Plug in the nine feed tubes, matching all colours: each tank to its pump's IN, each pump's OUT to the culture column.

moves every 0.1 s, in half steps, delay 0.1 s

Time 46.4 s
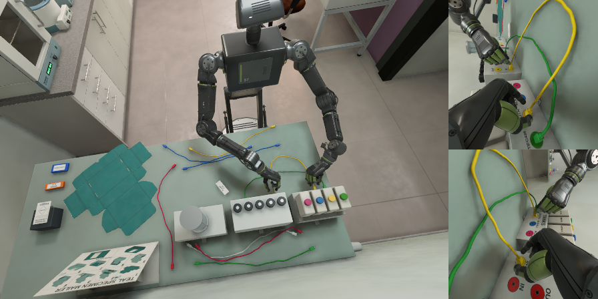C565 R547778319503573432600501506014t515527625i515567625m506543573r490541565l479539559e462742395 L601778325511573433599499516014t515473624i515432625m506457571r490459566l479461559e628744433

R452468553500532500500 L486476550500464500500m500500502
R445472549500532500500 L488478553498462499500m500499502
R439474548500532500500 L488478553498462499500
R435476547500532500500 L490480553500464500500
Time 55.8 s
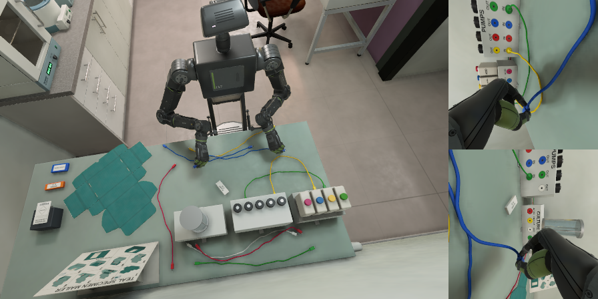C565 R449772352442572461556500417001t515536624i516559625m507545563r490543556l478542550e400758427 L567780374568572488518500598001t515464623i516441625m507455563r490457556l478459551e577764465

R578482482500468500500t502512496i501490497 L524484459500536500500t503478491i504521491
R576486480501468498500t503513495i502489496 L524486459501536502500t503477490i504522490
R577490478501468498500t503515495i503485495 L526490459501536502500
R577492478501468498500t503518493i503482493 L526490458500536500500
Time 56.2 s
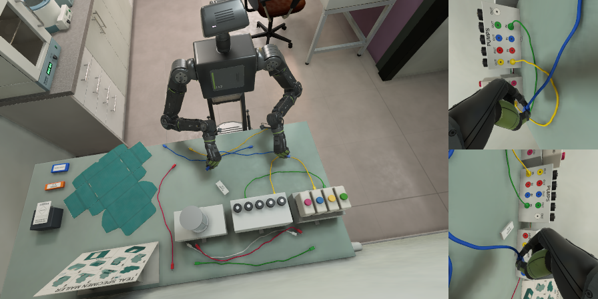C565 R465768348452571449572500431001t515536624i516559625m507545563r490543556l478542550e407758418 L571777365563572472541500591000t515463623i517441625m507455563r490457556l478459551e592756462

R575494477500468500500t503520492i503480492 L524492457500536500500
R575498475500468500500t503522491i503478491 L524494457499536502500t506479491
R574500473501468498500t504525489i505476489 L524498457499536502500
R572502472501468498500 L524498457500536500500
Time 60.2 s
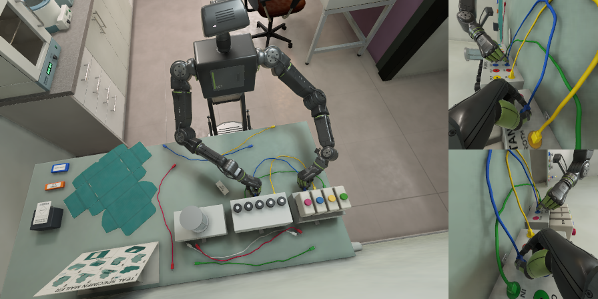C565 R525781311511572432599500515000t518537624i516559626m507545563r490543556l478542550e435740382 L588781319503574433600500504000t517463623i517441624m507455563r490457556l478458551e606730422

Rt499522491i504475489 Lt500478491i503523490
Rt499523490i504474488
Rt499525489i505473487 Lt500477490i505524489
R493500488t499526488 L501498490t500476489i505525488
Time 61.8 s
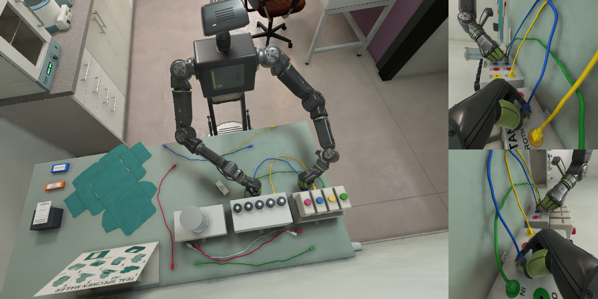C565 R525781309512573433599499516000t520540623i516561625m507545563r490543556l478542550e436739381 L589781316502574433600500504000t519462623i516440624m507455563r490457556l478458551e603730418

R479504469
R479504469
R483506472
R482504474
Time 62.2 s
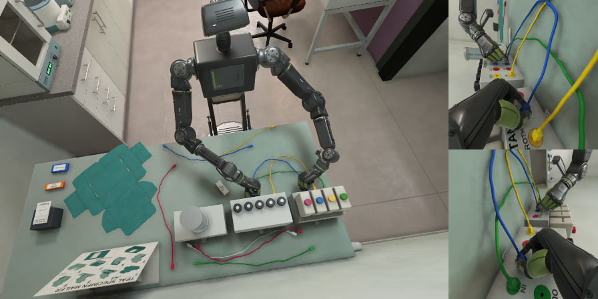C565 R524781308512573432599499517000t519540622i515561625m507545563r490543556l478542550e436738381 L589781316502575433600500504000t519462622i516440624m507455563r490457556l478458551e603730418

R480504474
hold
R480504474
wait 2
R485504486 L502498492
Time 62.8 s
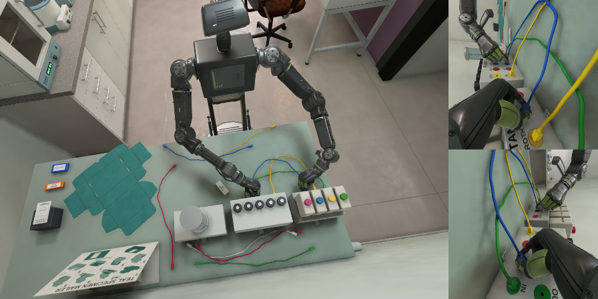C565 R524781308513573432599499517000t519540622i515562626m507545563r490543556l478542550e436738381 L589781316502574433600500503000t519462622i516440624m507455563r490457556l478458551e603730418

R491504495 L498498501
R492504498 L496498505498498499500
R492502500 L495496505
R492502500 L495496505i505525489
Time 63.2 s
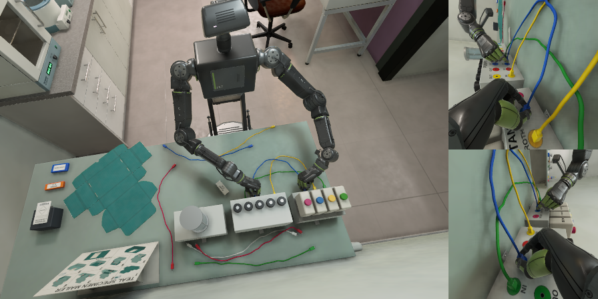C565 R524781308512572432599499516000t518540623i515561625m507545563r490543556l478542550e435739381 L589782317503574433600500504000t518462623i516441624m507455563r490457556l478458551e605730420

hold
hold
L495496503
Le492510498
L495496503e482522499
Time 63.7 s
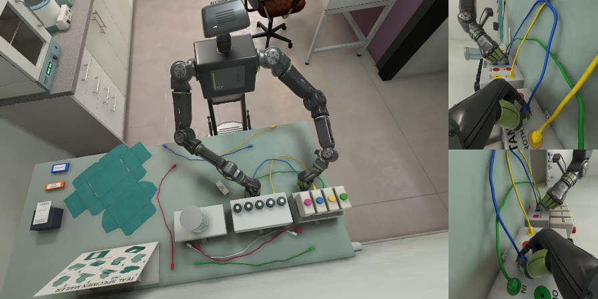C565 R524781308511572432599499516000t517540623i515561625m507545563r490543556l478542550e435740382 L588782317503574432600500505000t518463623i516441624m507455563r490457556l478458551e605730421

Lt502475488i505524489e476530497
Le474530497
Le472530494
Le471528494
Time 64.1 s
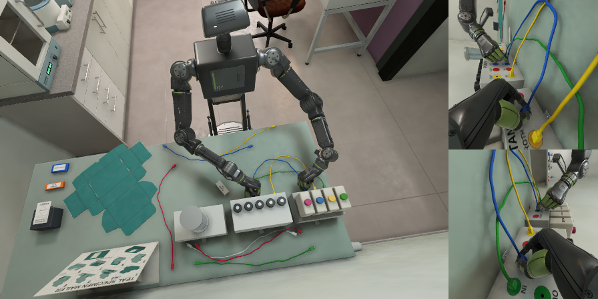C565 R524781309511572432599499515000t517540623i515561625m507545563r490543556l478542550e435740382 L588781317503574432600500505000t518463623i516441624m507455563r490457556l478458551e601736422

Rt503524489i506471487 L495496503e469528491
Le465526490
Le464524488
Le468518487
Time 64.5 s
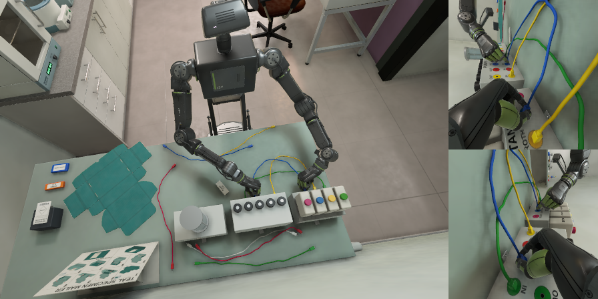C565 R524782309511572432599499515000t517539623i515561625m507545563r490543556l478542550e435740382 L589781317503574432600500505000t518463623i516441624m507455563r490457556l478458551e595742420

hold
hold
L495496505
Lt503474488
Rt504525488
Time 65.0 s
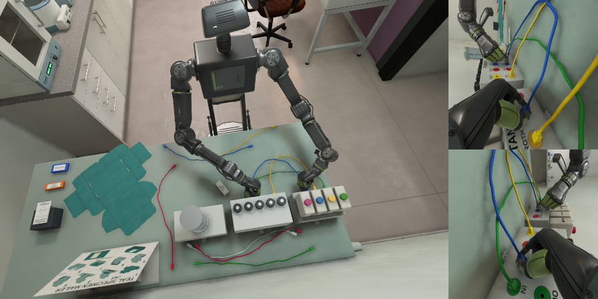C565 R524781309511572432599499515000t517539623i515561625m507545563r490543556l478542550e435740382 L589782317503574432600500505000t517463623i516442624m507455563r490457556l478458551e591744419

hold
R498498501500500500500 L498496501
hold
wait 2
R498498501500500500500
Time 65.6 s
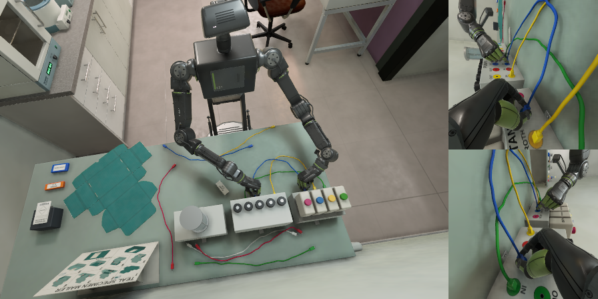C565 R524781309512572432599499516000t518539623i515560625m507545563r490543556l478542550e435740382 L589781317503574432600500505000t518463623i516441624m507455563r490457556l478458551e591744419

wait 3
Rt503520492i504479492 Lt502480492i503518493
R494500500500502500500t501507498i501493498 Lt501493498i501506498
R492502500499502502500t500499500i500501500 L495496505t500501500i500499500
R492502500t500497500i499503500 Lt500503500i500497500
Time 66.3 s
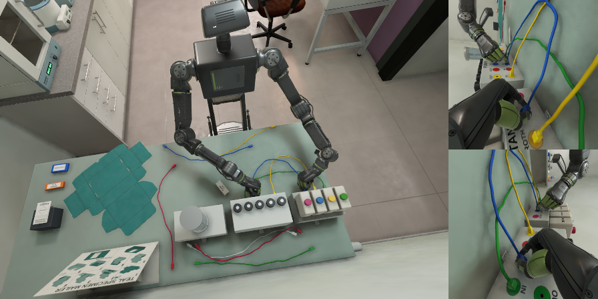C565 R524781309511572432599499516000t518539623i516562626m507545563r490543556l478542550e435739381 L589781317503574432600500505001t518464623i516441625m507455563r490457556l478458551e591744419

Rt500494500i499504500 Lt500504500i500495500
Rt499490500i500505499m500498503r500498504l500498503 Lt499507500i500493500m500501505r500502503l500502503
Rt498491501i500504499m500497505l501497504 Lt498507500i499496500m500501504r500501503l500501503
Rt498494501m500499507r500498507l500499504 Lt498504501i499498501m499500506r500502506l501502506
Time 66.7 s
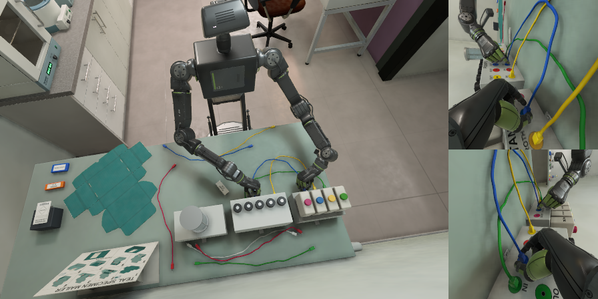C565 R523782308510572432599500515010t517531623i515568625m507544565r490542558l478541552e435740382 L588781317503574432600500505010t517470624i516435625m507456565r490458558l478459552e591744420

Ri500501500m500500506l500499503 Lm499500506r500501503l500501503
Ri500498500m500501506r500500503 Lr500500502
R498494506500502500500m499501504r500500502l500500502 L497496503m500500505r500500502l500500502
R495486519500504500500t499500500m499500502r500500502l501500502 L497490512500496500500m500500502
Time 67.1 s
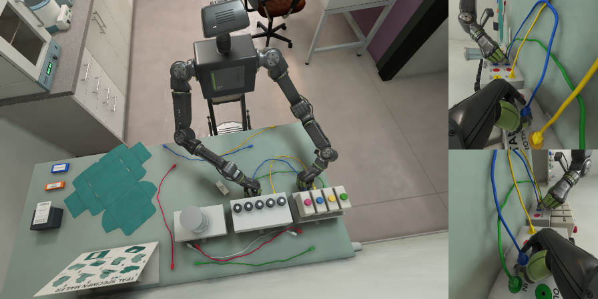C565 R523782308510572432599500515014t516527624i515569625m507543571r490541563l478539556e435740382 L588781317503574432600500505013t516473625i515433626m506457571r490459561l478460556e591744420

R489476532500508500500m500500501 L494484521500492500500m500500502r500500502
R483472537500520500500i500499500r500500502l500500502 L491482525500484500500r500500502l501500502
R480470534500530500500l500500502 L491480526498476499500r500500502
R475470530500534500500 L489478526498470499500
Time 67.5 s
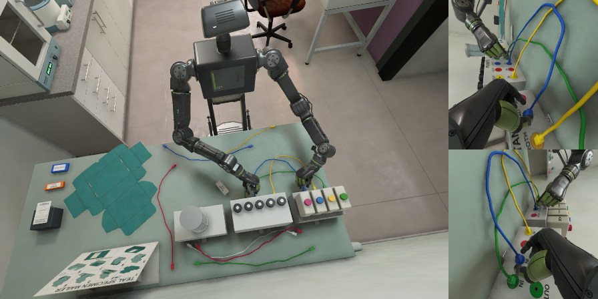C565 R521777315503572431600500504013t515527624i515568625m507543574r490541565l478540558e431743385 L587779322509574433599500514013t516473625i515434626m506457574r490459564l478460559e592747425

R468470526500536500500 L489478524501468498500r500501501l500501501
R461472520499536502500 L487478523501468498500r500501501
R460474516499536502500 L487478523498468499500
R457476513500538500500 L487478523498470499500
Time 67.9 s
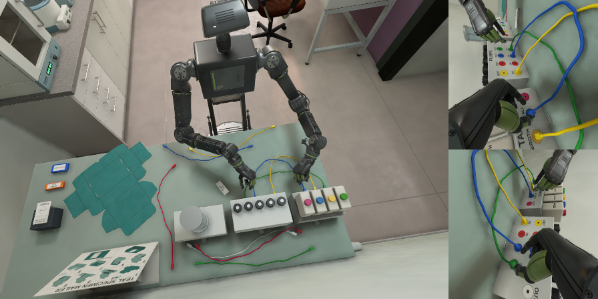C565 R514772319486573433598500481013t515527624i515567625m507543574r490541566l478539559e431749391 L586775326524574437594499535013t516473625i515434626m506457574r490460566l478461560e592752435

R456476510498538499500 L487478523500470500500
R455478506498536499500 L486476521500468500500
R455480504500536500500 L484476520498468499500
R454482502501536502500 L484476520498468499500
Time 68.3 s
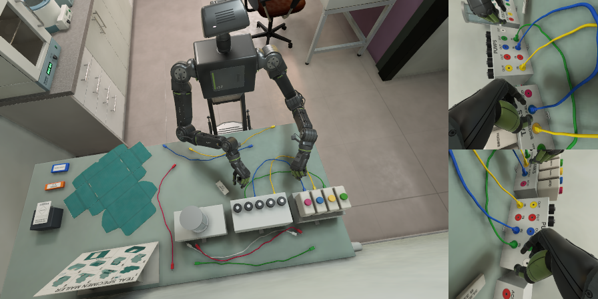C565 R503767322467573440587500451013t515527624i515567625m507543574r490541566l478539559e433753395 L584770332540573445581500558013t516473625i515434626m506457574r490460566l478461560e588756440

R452484499499536502500 L486478521500468500500
R452486499499536502500 L486476519501468498500e454522493
R451486497500536500500 L484476520501468498500
R450486494500536500500 L484476520499468498500
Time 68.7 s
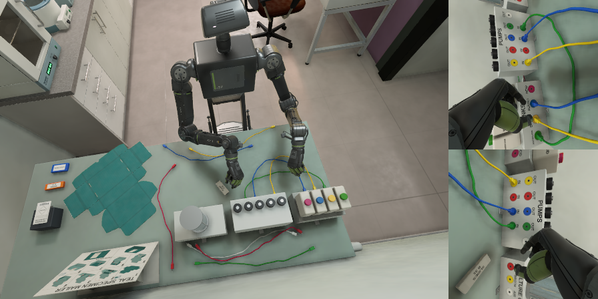C565 R492764322451572452570500429013t515527624i515567625m507543574r490541566l478539559e435754396 L582765337552573456565500576013t516473625i515434626m506457574r490460566l478461560e580761441

R452488495499536502500 L484476518499468498500
R452488495499536502500 L484476518500468500500
R450488492500536500500 L483474518500468500500
R449490490500536500500 L483474516501468498500e471502477
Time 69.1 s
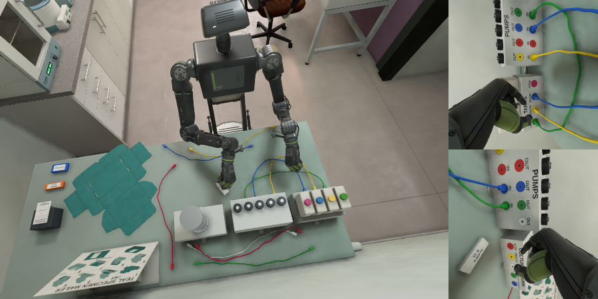C565 R482762321440572465551501414013t515527624i515567625m507543574r490541566l478539559e438753395 L580761341560573468547500588013t516473625i515434626m506457574r490460566l478461560e570764438

R451490490500536500500 L481476515499470498500e488496476
R451490490499536502500 L481478517499468498500e496492476
R451492490499536502500 L481478517500468500500e498490470
R449494490500536500500 L481478515500468500500e497488466
